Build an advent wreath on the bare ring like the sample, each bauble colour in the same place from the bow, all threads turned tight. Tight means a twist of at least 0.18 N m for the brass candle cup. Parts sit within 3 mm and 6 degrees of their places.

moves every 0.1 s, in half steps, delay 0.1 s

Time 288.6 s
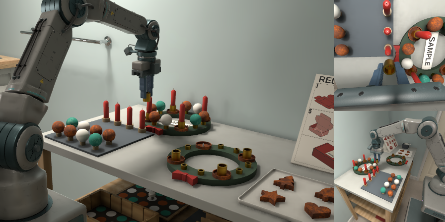C516 R486586589500600500551500586026e434509520

R588510431498470499500
R585518432498470499500
R587522433498470499500
R586528435500470500500
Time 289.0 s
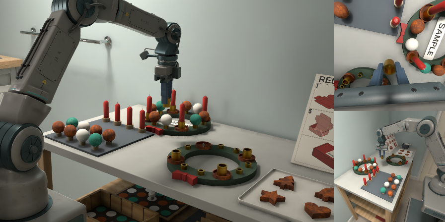C516 R504588575500600500531500595026e442509517

R582534437500470500500
R579542438500470500500
R578548440499470497500
R566554449498474499500
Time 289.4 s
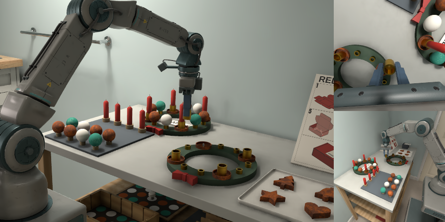C516 R521596562500600500510500599026e453513514

R552556459500482500500e538524502
R533552476500490500500e526522507
R516542489
R505524496
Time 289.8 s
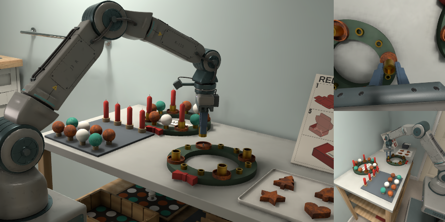C516 R531607555500600500498500600026e459517514

hold
hold
R497498501
hold
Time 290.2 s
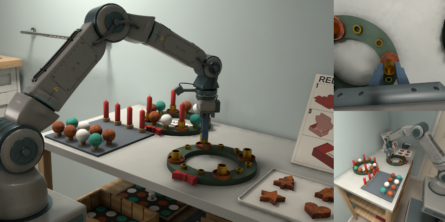C516 R531609555500600500499500600026e459518514

R497502501
R497506501
R499510502
R499510502
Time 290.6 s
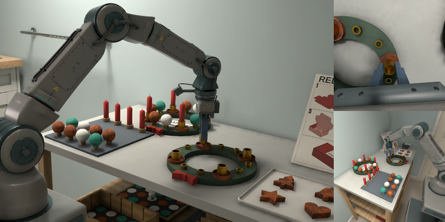C516 R531610555500600500499500600026e459518515

R500510500
R500508500
R498510499
R500510500
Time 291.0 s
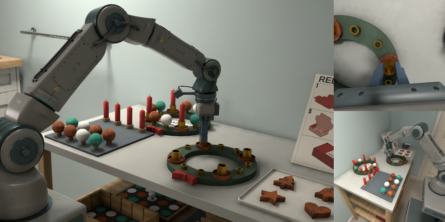C516 R531612555500600500499500600026e460518515

hold
hold
R499502502500542500500
R499502502502586501500
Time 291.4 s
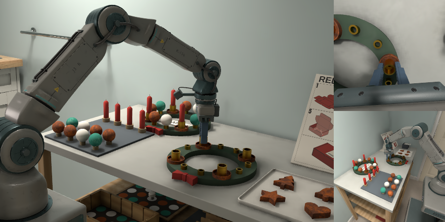C516 R531613555500600500508500600026e460519516

R497502501502608501500
R498502499503610499500e480508530
R498502499503612499500
R498502499502612501500
